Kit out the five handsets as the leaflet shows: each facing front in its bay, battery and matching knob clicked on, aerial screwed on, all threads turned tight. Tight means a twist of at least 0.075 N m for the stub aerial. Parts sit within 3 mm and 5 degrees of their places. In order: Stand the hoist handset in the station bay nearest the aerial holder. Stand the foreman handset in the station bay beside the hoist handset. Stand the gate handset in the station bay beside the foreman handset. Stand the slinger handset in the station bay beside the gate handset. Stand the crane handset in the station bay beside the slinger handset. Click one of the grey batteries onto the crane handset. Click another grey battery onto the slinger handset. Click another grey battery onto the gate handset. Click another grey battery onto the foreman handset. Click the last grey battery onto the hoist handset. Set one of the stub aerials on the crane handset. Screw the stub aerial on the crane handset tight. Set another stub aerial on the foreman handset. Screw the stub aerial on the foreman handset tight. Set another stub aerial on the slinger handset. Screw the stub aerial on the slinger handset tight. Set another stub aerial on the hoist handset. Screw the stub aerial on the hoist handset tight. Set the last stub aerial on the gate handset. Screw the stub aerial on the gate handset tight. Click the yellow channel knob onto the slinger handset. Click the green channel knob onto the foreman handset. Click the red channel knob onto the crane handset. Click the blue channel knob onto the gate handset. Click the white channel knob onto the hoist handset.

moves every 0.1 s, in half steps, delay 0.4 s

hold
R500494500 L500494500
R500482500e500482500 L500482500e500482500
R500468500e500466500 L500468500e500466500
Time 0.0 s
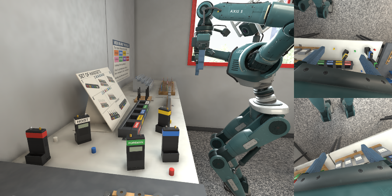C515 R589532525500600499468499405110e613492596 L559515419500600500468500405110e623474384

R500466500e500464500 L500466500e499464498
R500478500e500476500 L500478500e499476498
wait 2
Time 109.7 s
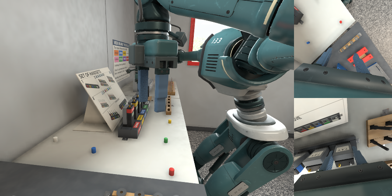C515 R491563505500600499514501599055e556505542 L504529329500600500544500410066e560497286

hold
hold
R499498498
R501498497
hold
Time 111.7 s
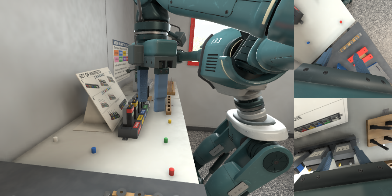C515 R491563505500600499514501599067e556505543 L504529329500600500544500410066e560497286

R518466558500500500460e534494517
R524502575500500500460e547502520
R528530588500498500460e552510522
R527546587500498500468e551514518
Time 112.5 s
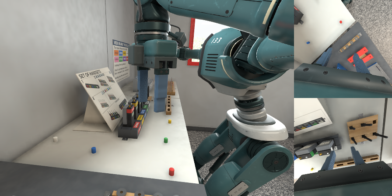C515 R497549526499600499513501599044e568499548 L504529329500600500544500410066e560497286

hold
R500500500
hold
R500504500
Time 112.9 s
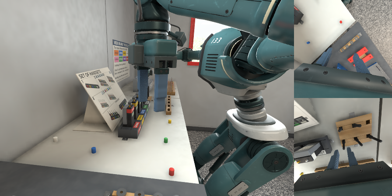C515 R501559536499600499513501599026e575501550 L504529329500600500544500410066e560497286

R500532500
R500560500
R500566500501500497500
R500558500
R500534500
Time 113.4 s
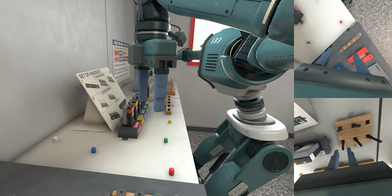C515 R501560536499600500513501599026e575502550 L504529329500600500544500410066e560497286

hold
hold
R500498500501500502474
hold
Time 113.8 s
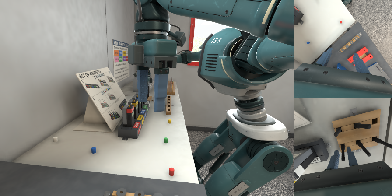C515 R501574536500600500513500599026e574505550 L504529329500600500544500410066e560497286

hold
hold
hold
hold
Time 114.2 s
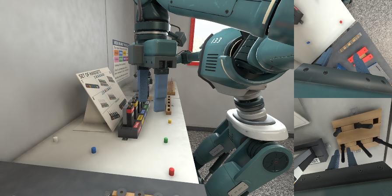C515 R501574536499600500513500599018e574505550 L504529329500600500544500410066e560497286

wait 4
R498502501
hold
hold
R500474500
R499444498498498501500
R499414487498490501500
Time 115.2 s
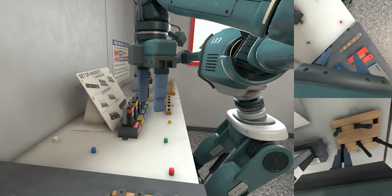C515 R500574536499600500513500599007e574505550 L504529329500600500544500410066e560497286

R496398473500476500500
R492396451501456497500
R489406428499436498500e466472489
R487424411499422498500e457470485
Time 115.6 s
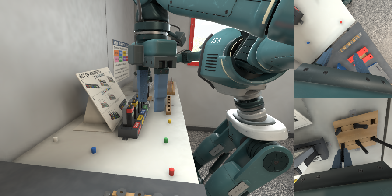C515 R500568536499600500513500599007e574504550 L504529330500600500544500410066e560497286

R487438402500414500500e449476480
R487450400500412500500
R485460401499412498500
R485470401499410498500
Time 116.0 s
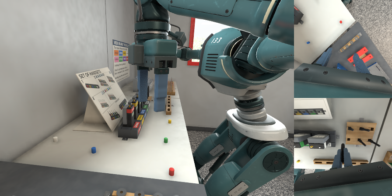C515 R499546526499600500480500598007e571499549 L504529329500600500544500410066e560497286

R487476400498410501500
R487480400498412501500
R487482402500412500500
R486486403500410500500
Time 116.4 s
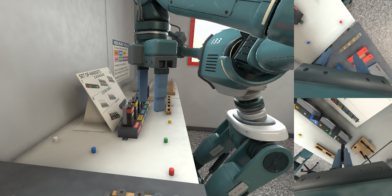C515 R496534504500600500424500564007e559494544 L504529330500600500544500410066e560497286

R485490401497410499500e443486445
R487494400497412499500e446488441
R487494402500412500500
R487498400501410502500
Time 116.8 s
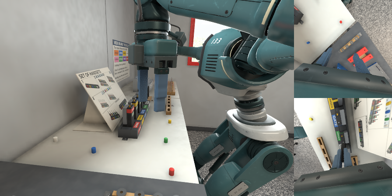C515 R493530482500600500400500501007e545492534 L504529330500600500544500410066e560497286

R487500400498410501500e455488426
R486504403498412501500e463476425
R486506403498412501500
R487508400500410500500
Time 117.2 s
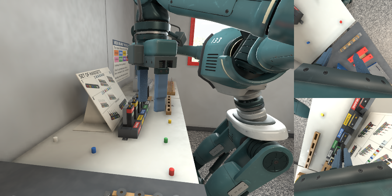C515 R491528460500600500422500437007e532490521 L504529329500600500544500410066e560497286

R487512400500410500500
R486518405499414503500
R488522413499420503500
R491526434498438501500
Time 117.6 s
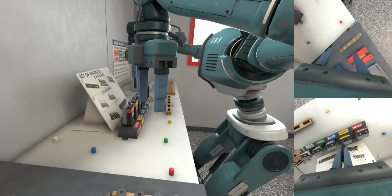C515 R488529438500600499479499402007e523487504 L504529329500600500544500410066e560497286

R493528457500460500500
R495518480500480500500
hold
hold
